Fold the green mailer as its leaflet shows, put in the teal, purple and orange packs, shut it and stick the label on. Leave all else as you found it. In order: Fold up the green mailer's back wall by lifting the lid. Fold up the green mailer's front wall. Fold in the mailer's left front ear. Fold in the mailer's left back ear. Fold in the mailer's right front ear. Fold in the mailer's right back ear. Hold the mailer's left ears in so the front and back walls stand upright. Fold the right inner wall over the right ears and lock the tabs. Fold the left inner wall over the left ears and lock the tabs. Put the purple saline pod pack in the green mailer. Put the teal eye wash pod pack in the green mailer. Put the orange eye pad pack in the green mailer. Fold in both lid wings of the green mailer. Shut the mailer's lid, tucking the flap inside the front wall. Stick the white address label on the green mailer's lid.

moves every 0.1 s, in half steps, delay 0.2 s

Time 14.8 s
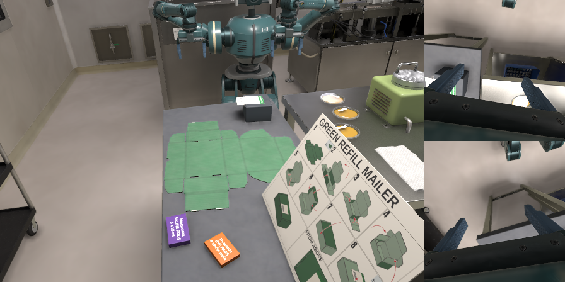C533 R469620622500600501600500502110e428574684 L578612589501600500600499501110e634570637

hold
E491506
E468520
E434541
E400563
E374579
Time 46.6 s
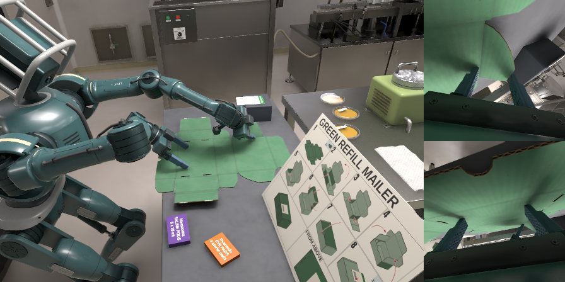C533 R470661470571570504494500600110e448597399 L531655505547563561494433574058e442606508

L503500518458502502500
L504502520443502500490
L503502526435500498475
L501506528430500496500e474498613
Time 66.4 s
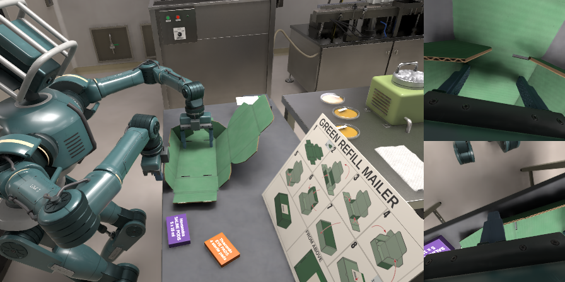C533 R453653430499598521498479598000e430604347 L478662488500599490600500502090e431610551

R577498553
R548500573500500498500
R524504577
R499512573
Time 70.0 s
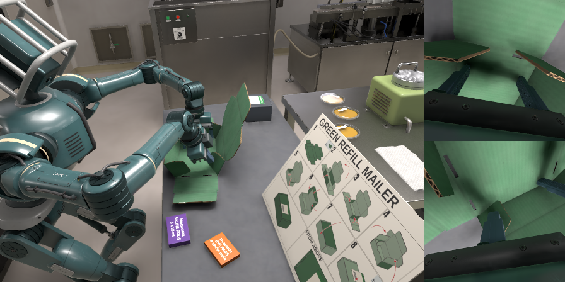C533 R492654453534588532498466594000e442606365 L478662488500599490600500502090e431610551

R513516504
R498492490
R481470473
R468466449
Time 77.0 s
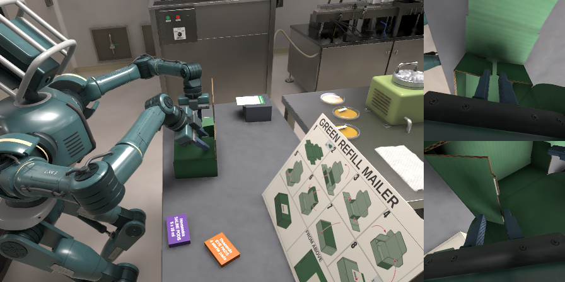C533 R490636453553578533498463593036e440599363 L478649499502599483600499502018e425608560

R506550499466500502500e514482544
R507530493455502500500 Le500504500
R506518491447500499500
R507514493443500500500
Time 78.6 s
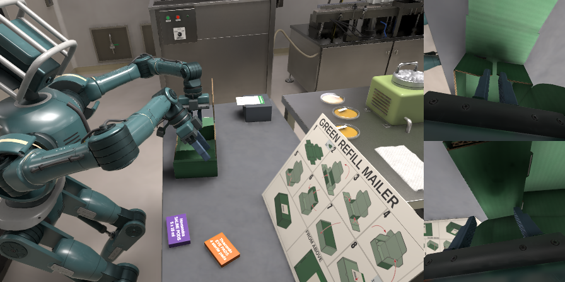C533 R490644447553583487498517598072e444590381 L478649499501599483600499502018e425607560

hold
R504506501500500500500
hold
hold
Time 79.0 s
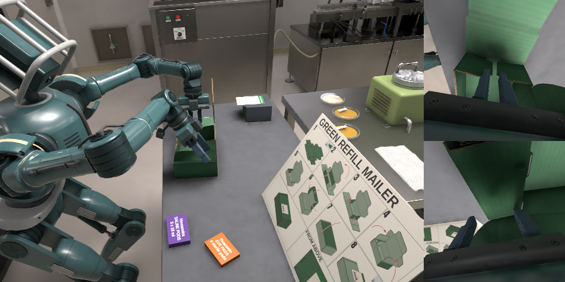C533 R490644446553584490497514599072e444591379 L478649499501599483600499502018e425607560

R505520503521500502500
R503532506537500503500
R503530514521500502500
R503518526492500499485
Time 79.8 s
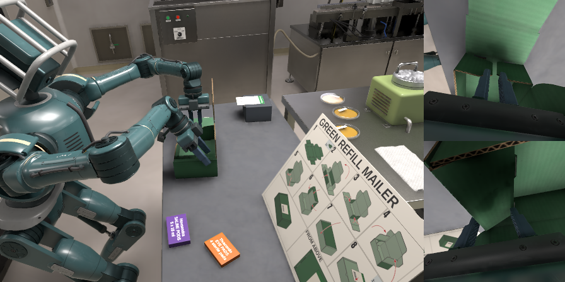C533 R490650449553584493498509600053e445594380 L478649499502599483600499502018e425607560

R504538497
R502540498500498502488
R503534493
R501532496502498502470
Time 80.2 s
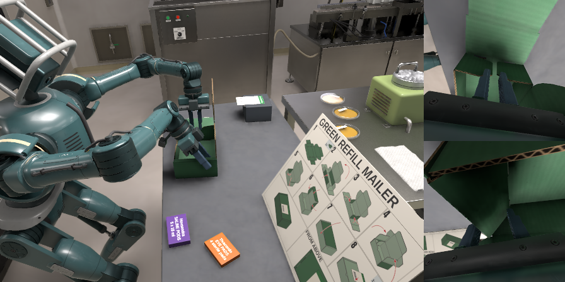C533 R490655447554584490498513599040e445596380 L478649499502599483600499502018e425607560

R503524491
R503518491
R501518494
R502516498
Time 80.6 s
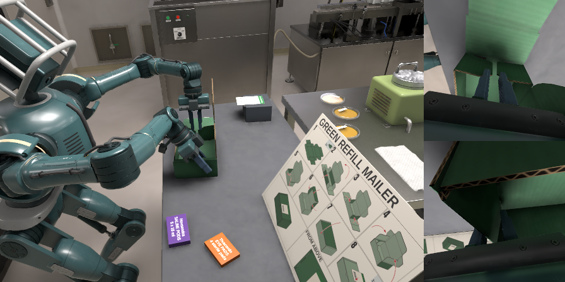C533 R490657445554584492497512599020e445597378 L478649499502599483600499502018e425607560

R502516500496502503500
hold
R502516500494502503494
R502514500494500503504
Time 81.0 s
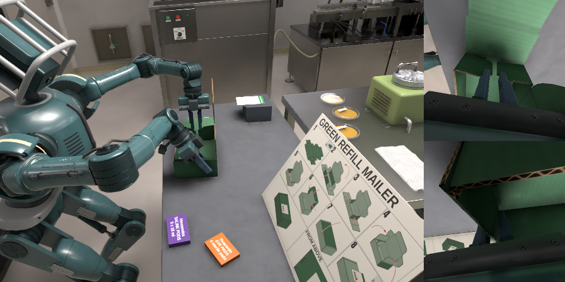C533 R490657444554584493497510599014e445598376 L478649499502599483600499502018e425607560

hold
hold
hold
hold
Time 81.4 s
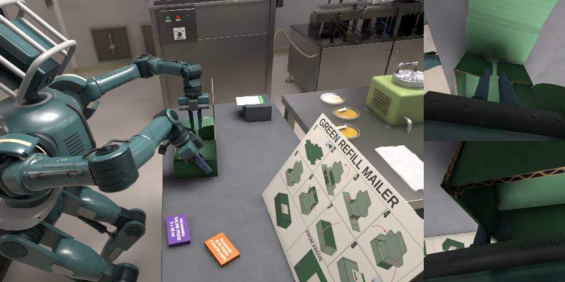C533 R490657444554584493497510599013e445598376 L478649499502599483600499502018e425607560

hold
hold
hold
hold
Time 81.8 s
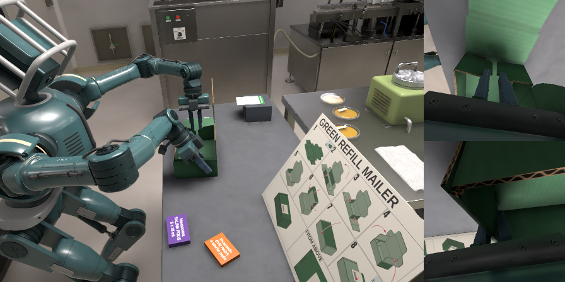C533 R490657444554584493497511599013e445598376 L478649499502599483600499502018e425607560

hold
hold
R501514494496502503510
R501516486494502501509
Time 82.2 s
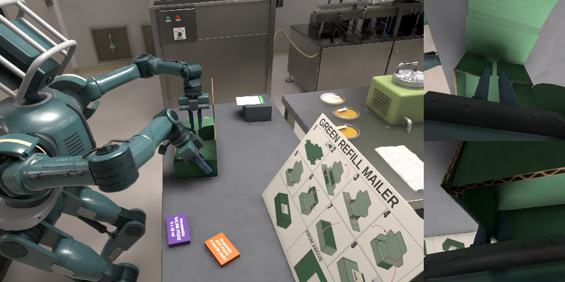C533 R490657444554584493497511599013e445598376 L478649499502599483600499502018e425607560

R501526484491502497500
R504534489493500493500
R504542489495500493500
R504550487495500495500
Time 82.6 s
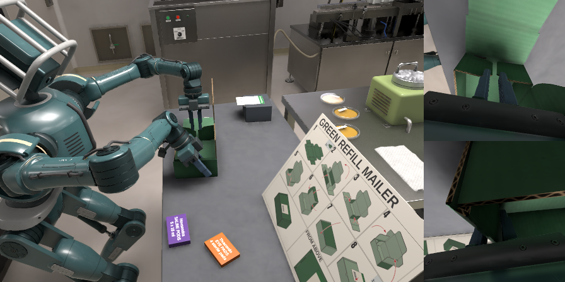C533 R490660443556583491497513599023e445598375 L478649499502598483600499502018e425607560

R501550486495500497500
R501546486
hold
hold
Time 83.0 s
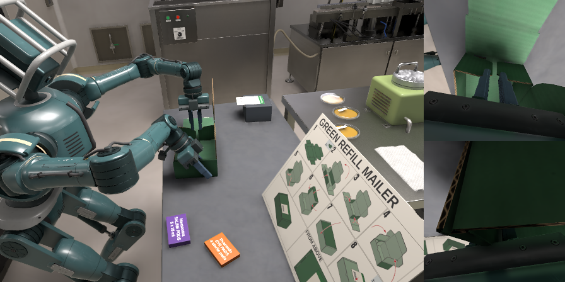C533 R490661443557582491497513599022e445599375 L478649499502598483600498502018e425607560

L503508506
L503482508503496504516
L503470518494474501500
R504542487 L504466532484448499500
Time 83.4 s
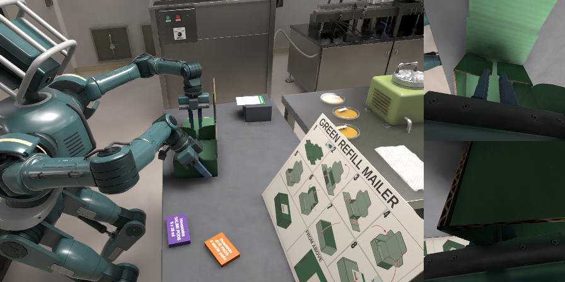C533 R490661443556583491497513599022e445599375 L478648500501599484600500503020e425607560

L504476542477436498500
L506490546477434498500e445508555
R504542487496500491500 L509506547477434498500e442508551
L511516547477434498500
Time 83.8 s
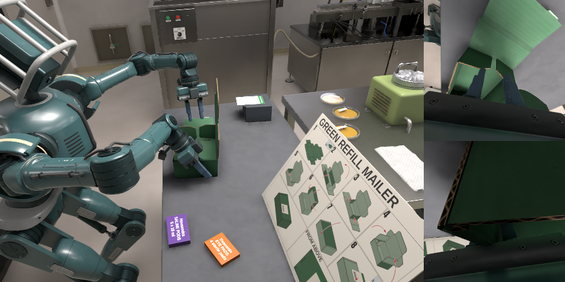C533 R490661442555583491497513599022e445599375 L477642507510596474592501539034e419607567

L513518547475434498500
L513518547475434496500
L513520548477434496500
L513520548477434498500
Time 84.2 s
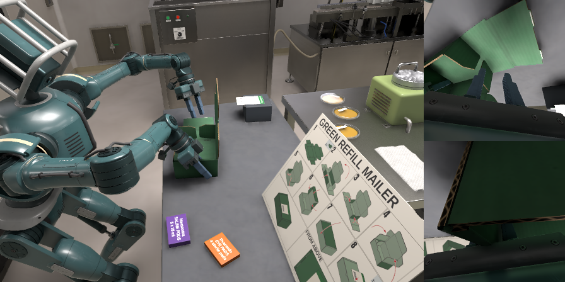C533 R490661442556583491497513599022e445599375 L479645517528590467563509577034e406609577

L513520547477434498500
L515522548477438498500
L529532550480448500500
L543544547486458499500e491510504
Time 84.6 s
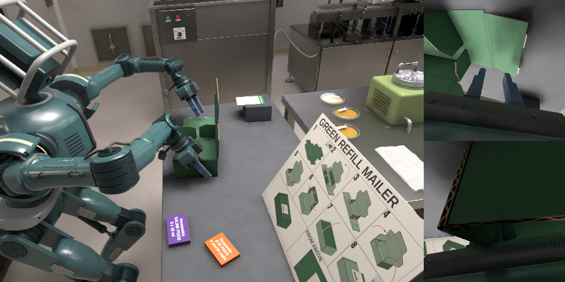C533 R490661442556583491497513599022e445599375 L481648527546584470521522595034e395613583

L534546530492476499500e502506500
L516540509
L506524499
hold
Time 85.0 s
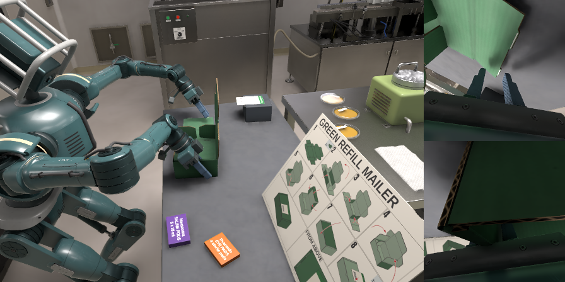C533 R490661442556583491497513599022e445599375 L487656536554580475497531595034e392615585

hold
hold
hold
L502502498
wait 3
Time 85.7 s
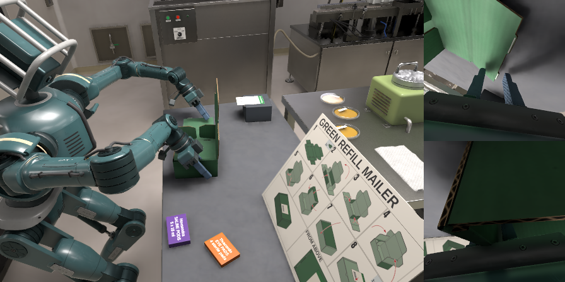C533 R490661442556583491497513599022e445599375 L487658535554580475498531595034e392616584

L505506485498500500500
L505506473494500501500
L505494471484502501500
L504476477474500501500
L504470475465500500500
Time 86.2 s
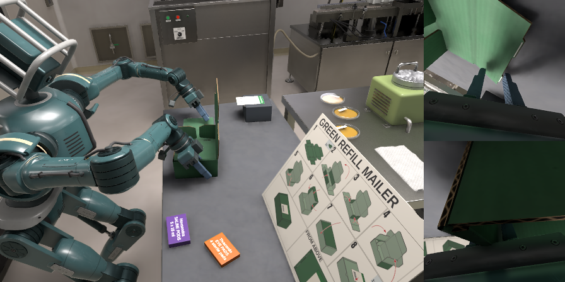C533 R490661442556583491497513599022e445599375 L487658532554580473498534594035e393616584

L506470477465500500466
L509482480476500500500
L511490484488500500500
L510488486498502500500
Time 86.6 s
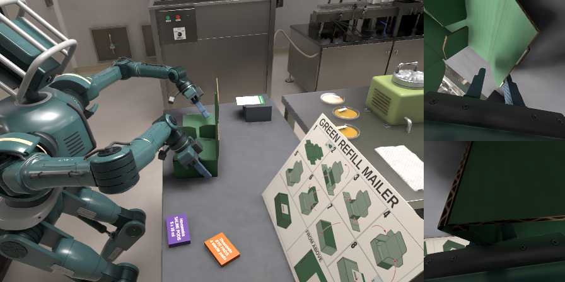C533 R490661442556583491497513599022e445599375 L487653528554572457498553585032e391617585

L508478486504500499500
L504466479506500501500
L504456469508500501500
L505460458512500500500e530476486
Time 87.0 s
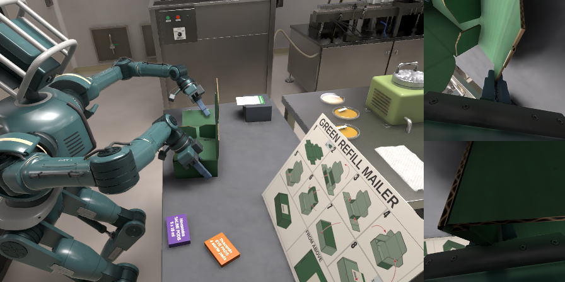C533 R490661442556583491497513599022e445599375 L488649525554570454498556583003e393617584

L504464453516502501500e537468481
L503472449522502500500e544470476
L503482447525502502500
L503488447522502500500
